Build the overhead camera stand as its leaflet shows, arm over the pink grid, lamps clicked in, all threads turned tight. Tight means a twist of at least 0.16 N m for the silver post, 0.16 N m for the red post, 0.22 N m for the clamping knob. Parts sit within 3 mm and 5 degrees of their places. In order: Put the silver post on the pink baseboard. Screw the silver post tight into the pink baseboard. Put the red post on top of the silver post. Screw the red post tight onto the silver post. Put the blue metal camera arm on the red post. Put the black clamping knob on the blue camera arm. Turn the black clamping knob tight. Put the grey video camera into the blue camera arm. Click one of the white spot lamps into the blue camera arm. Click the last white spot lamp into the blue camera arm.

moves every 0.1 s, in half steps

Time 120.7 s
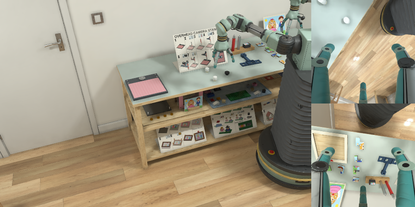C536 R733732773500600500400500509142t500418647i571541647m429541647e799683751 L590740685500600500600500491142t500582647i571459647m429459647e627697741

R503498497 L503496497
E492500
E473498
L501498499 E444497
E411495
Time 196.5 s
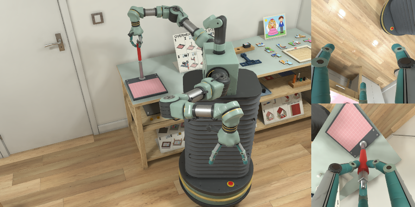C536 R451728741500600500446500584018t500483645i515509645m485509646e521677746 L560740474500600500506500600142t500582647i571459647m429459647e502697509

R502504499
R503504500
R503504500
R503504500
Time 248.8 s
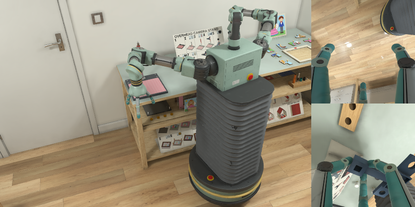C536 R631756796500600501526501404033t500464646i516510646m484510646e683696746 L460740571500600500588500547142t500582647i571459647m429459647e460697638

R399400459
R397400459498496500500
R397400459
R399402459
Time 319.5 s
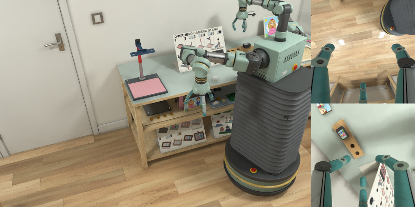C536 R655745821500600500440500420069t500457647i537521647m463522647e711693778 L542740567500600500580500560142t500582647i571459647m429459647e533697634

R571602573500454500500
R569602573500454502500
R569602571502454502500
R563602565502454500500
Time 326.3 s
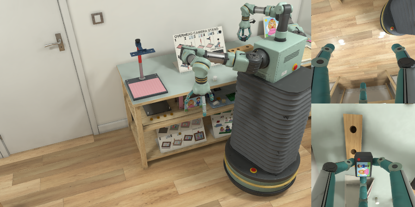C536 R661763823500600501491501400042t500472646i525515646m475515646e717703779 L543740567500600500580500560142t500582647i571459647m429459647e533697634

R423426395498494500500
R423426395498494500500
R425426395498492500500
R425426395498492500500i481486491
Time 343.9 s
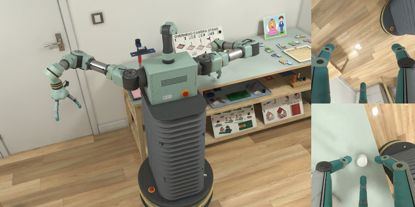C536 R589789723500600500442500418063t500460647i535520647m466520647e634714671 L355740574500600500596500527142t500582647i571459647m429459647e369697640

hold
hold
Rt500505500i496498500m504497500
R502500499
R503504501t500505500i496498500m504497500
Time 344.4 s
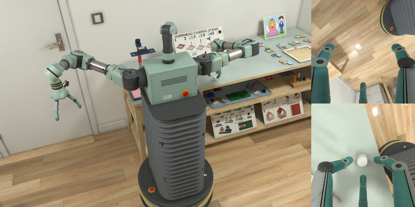C536 R589789723500600500442500418056t500464647i532518647m469518647e634714671 L355740574500600500596500527142t500582647i571459647m429459647e369697640

R503508503t500501500i499499500m501499500
R503508503t500505498i494496498m507496498
R503508501t500502500i498499500m502499500
R502508499t500506499i493496498m507496498
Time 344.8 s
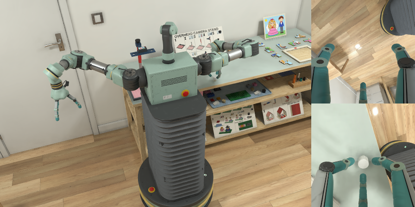C536 R589791724500600500442500418047t500468646i528516646m473515646e634715672 L355740574500600500596500527142t500582647i571459647m429459647e369697640

R501508497t500499501i500500501m500500501
R501508497m498501501
R499508498
R499508498
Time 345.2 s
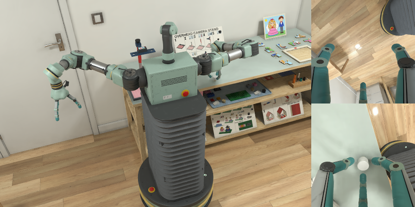C536 R589793724500600500442500418048t500467647i528516647m472516647e634715672 L355740574500600500596500527142t500582647i571459647m429459647e369697640

R499508498i501501500m499501500
R501508497
R502508499
R502508499
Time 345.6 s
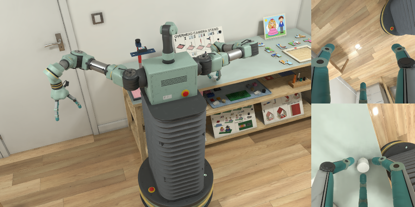C536 R589795724500600500442500418050t500467647i528517647m471517647e633715672 L355740574500600500596500527142t500582647i571459647m429459647e369697640

hold
R499502498
hold
hold
hold
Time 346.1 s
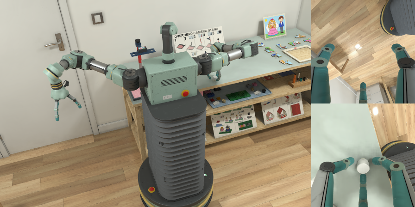C536 R589796724500600500442500418050t500467647i528517647m471517647e633716673 L355740574500600500596500527142t500582647i571459647m429459647e369697640

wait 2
Rt500505500i496497500m505497500
hold
Rt500505500
Rt500505500i496498500m505497500
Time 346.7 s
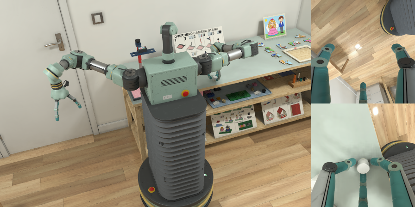C536 R589796724500600500442500418040t500472647i525514646m476514647e633716673 L355740574500600500596500527142t500582647i571459647m429459647e369697640

Rt500505500i496498500m505497500
Rt500505500i496498500m505497500
Rt500505500i496498500m505497500
Rt500505500i496498500m505497500
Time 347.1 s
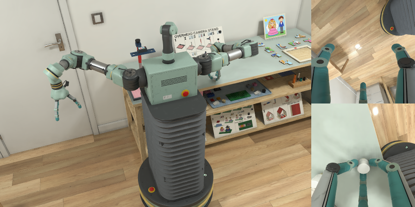C536 R589796724500600500442500418028t500478647i521512647m482511647e633716673 L355740574500600500596500527142t500582647i571459647m429459647e369697640

Rt500505500i496498500m505497500
Rt500501499i499499499m502499499
Rt500510496i487492494m513492493
R501498497t500519490i476486486m524486484
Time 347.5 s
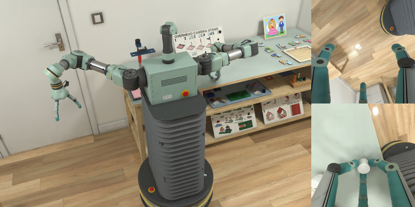C536 R589796724500600500442500418024t500480646i519511646m484509647e633716673 L355740574500600500596500527142t500582647i571459647m429459647e369697640

R501494497t500524487i470483480m530483479
R501478497m529484479
R497458499500498500500m528484480
R487436494
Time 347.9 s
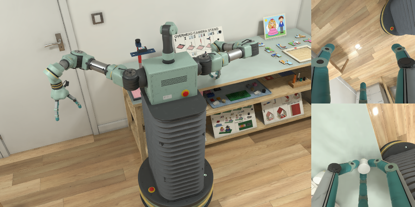C536 R589791724500600500443500418022t500481646i519510646m485509646e634715672 L355740574500600500596500527142t500582647i571459647m429459647e369697640

R468420487500496500500e496476506 Le502502506
R437414475500494500500
R406412466500492500500
R387418458498490501500
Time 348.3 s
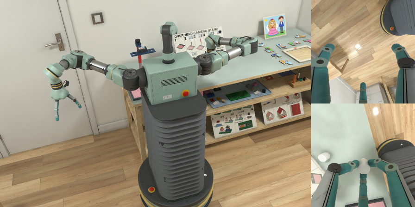C536 R576776720500600501446500416022t500481646i519510646m485509646e632711674 L355740574500600500596500527142t500582647i571459647m429459647e369697640

R380422456498490501500
R377428455498492501500
R377428455500492500500e426456580
R377428455500492500500e415450581
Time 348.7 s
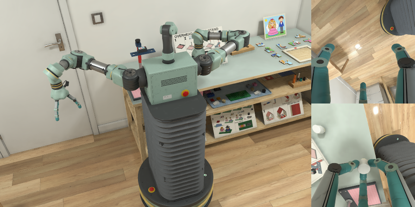C536 R554763712500600500451500413022t500481646i519510646m485509646e622704687 L355740574500600500596500527142t500582647i571459647m429459647e369697640

R379426454500490500500e406446578
R377426455498490501500e395448576
R379428454498492501500e386446568
R379428454499492503500
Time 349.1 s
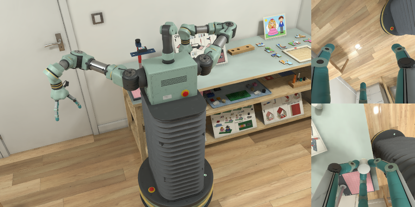C536 R531750704501600500455500410022t500481646i519510646m485509646e603694702 L355740574500600500596500527142t500582647i571459647m429459647e369697640

R379428454501492502500
R379426454501492502500
R379428454498492501500
R380428456498490501500
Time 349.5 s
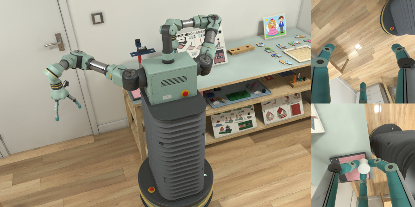C536 R508736696501600500460500408022t500481646i519510646m485509646e579684710 L354740574500600500596500527142t500582647i571459647m429459647e369697640

R380428456499490503500
R379426454501492502500
R379426454501492502500
R379428454501492502500
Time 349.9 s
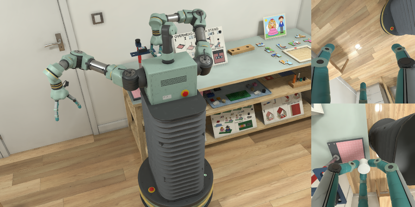C536 R485723689500600500466500406022t500481646i519510646m485509646e554673710 L354740574500600500596500527142t500582647i571459647m429459647e369697640

R380430458500490500500
R378430471501490502500
R377436493501490502500
R385452534499492503500
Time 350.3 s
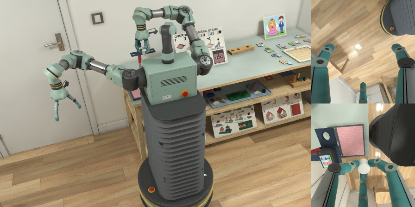C536 R462711685501600500471500404022t500481646i519510646m485509646e532664701 L354740574500600500596500527142t500582647i571459647m429459647e369697640

R396472573501492502500
R414496603501492502500
R432516605
R458534577501496502500
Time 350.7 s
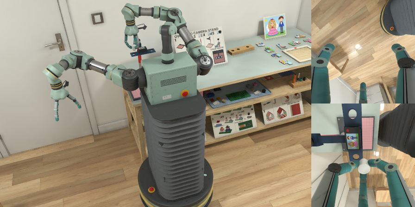C536 R446711702501600499475499403022t500481646i519510646m485509646e516664695 L354740574500600500596500527142t500582647i571459647m429459647e370697640

R481540542
R497530516
hold
hold
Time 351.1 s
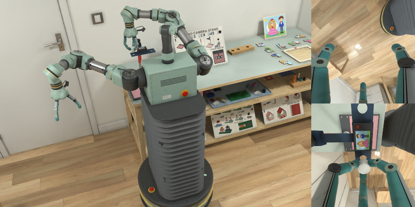C536 R444716706500600500476500403022t500481646i519510646m485509646e513668696 L355740574500600500596500527142t500582647i571459647m429459647e370697640

hold
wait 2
R506498498
R508498497
hold
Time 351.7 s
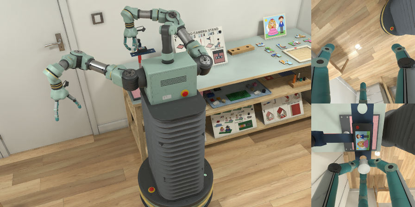C536 R444716706500600500476500403022t500481646i519510646m485509646e514668696 L354740574500600500596500527142t500582647i571459647m429459647e369697640

hold
R504498499
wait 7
Ri470484479m527484481
R502500499
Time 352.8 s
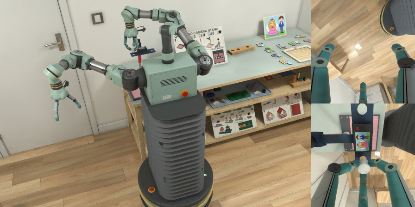C536 R445716706500600500476500403022t500481646i518511646m484509646e514668696 L354740574500600500596500527142t500582647i571459647m429459647e369697640

R502504499
R502506499
R502506499
R502506499
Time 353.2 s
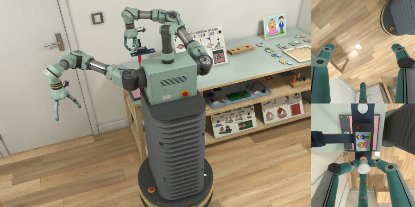C536 R444718706500600500476500403022t500481646i518511646m484509646e514669697 L354740574500600500596500527142t500582647i571459647m429459647e369697640

R502508499
R503510497
R503508497
R503506497
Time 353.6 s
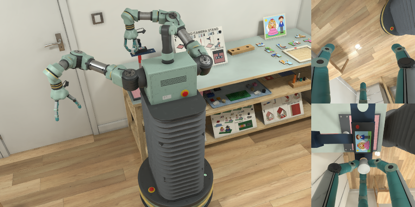C536 R444720706500600500476500403022t500481646i518511646m484509646e514670697 L354740574500600500596500527142t500582647i571459647m429459647e369697640

R504506499
R504506499
R504504499
R503504497
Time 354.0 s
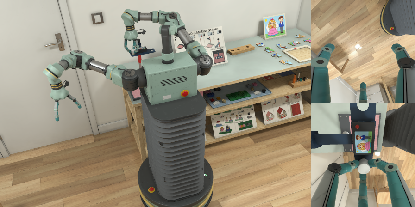C536 R444721706500600500476500403022t500481646i518511646m484509646e514671698 L354740574500600500596500527142t500582647i571459647m429459647e369697640

R503504497
R503504497
R504502499
R504502499
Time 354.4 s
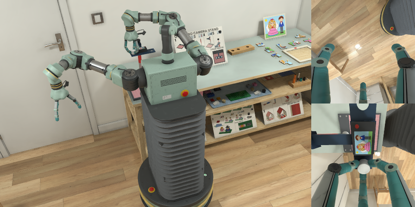C536 R444722706500600500476500403022t500481646i518511646m484509646e514671698 L354740574500600500596500527142t500582647i571459647m429459647e369697640

R504502499
R504502499
R502502499
R502504499
hold
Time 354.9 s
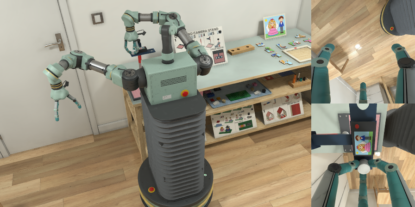C536 R444723706500600500476500403022t500481646i518511646m484509646e514672699 L354740574500600500596500527142t500582647i571459647m429459647e369697640

R504498499i471483480m528485481
hold
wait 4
R503502497
R503504497
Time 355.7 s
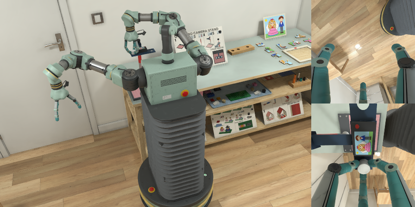C536 R444723706500600500476500403022t500481646i518511646m484509646e515672699 L354740574500600500596500527142t500582647i571459647m429459647e370697640

R503508497
R502510499
R502512499
R502516499
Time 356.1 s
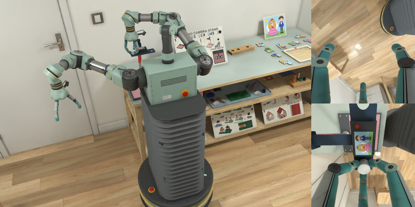C536 R444723706499600500476500403022t500482646i518511646m484509646e515672699 L355740574500600500596500527142t500582647i571459647m429459647e370697640

R504518499
R504518499
R502510499i472484482m528484480
R502504499
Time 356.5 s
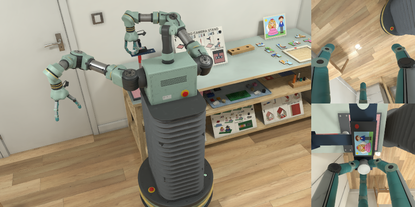C536 R444723706500600500476500403022t500482645i518511645m484509646e515672699 L354740574500600500596500527142t500582647i571459647m429459647e370697640

R502496499
R503492497
R503490497
hold
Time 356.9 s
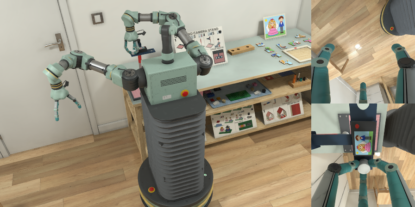C536 R444723706500600500476500403022t500482646i518511646m484509646e514672699 L354740574500600500596500527142t500582647i571459647m429459647e370697640

R503492497
hold
hold
R503496497
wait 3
Rt500514493i482489490m518490489
R503494497t500502499i497498499m503498499
R503492497t500499500i501501500m499500500
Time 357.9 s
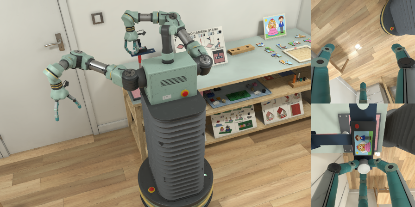C536 R444723706500600500476500403024t500481646i519511646m484509646e514672699 L354740574500600500596500527142t500582647i571459647m429459647e369697640

Rt500498500i502501500m498501500
Rt500497500i502502500m498502500
Rt500494500i505503500m494504500
Rt500488500i510506500m489507500
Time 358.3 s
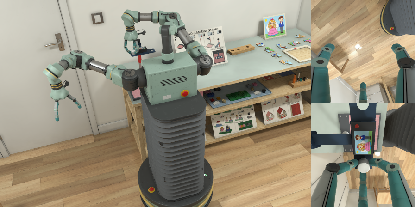C536 R444722706500600500476500403031t500477646i522513646m481511646e514671698 L354740574500600500596500527142t500582647i571459647m429459647e369697640

Ri507504500
hold
hold
hold
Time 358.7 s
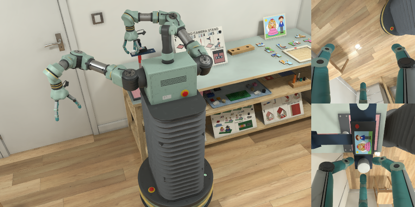C536 R444722706500600500476500403051t500466646i529517646m471517646e514671698 L354740574500600500596500527142t500582647i571459647m429459647e369697640

R504496499
R504490499
R504474499
R504454499
R509430501500502500500
